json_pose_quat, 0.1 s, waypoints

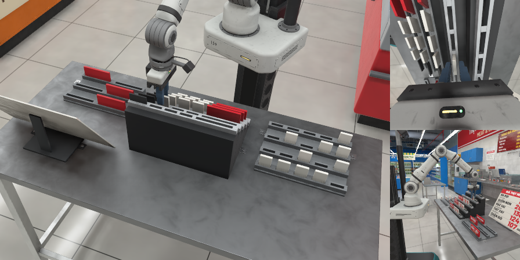R 629 107 171, 0 0 -100, 94 33 0, 20. Base. Camera 1303 768 957, -56 -44 -70, -64 77 3
{"arm": {"position": [0.629, 0.107, 0.171], "rotation": [0.003, 0.577, 0.817, -0.001], "gripper": 0.020}, "base": [0.000, 0.000, 0.000]}

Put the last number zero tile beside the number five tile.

{"arm": {"position": [0.626, 0.111, 0.188], "rotation": [-0.001, 0.574, 0.819, 0.002]}}
